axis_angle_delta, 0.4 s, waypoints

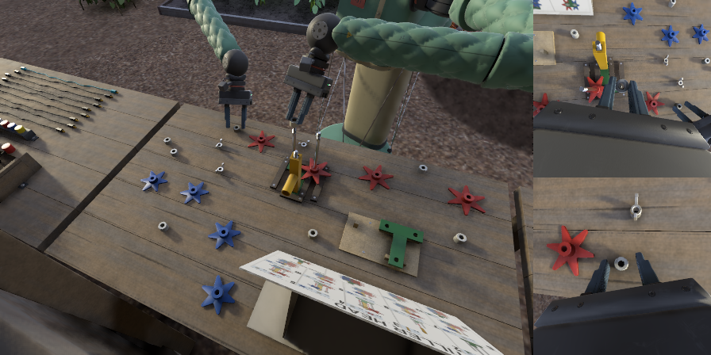R 743 -110 26, 45 34 -83, 60 -80 0, 47. L 734 164 207, 56 6 -83, 11 -99 0, 22. Camera 1178 544 698, -40 -47 -79, -71 70 -6

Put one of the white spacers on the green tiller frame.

right position: 0.0 0.2 0.0
left position: 0.0 0.2 -11.1; rotation: -0.96 0.23 0.18 0.1; gripper: 0.0
